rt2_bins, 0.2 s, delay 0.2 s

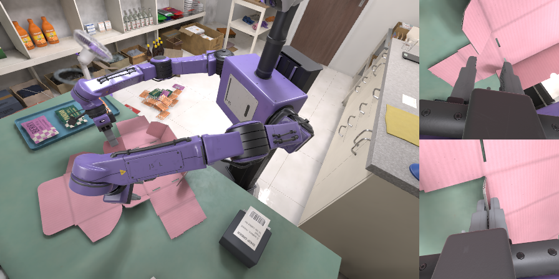R 629 -101 853, -16 45 -88, -11 88 47, 6. L 599 180 933, -32 -19 -93, -43 -84 32, 36. Base. Camera 598 493 1502, -39 -54 -74, -88 46 14

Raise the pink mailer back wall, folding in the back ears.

0 121 127 130 131 98 127 255 128 128 128 128 128 128 158 128 128 128
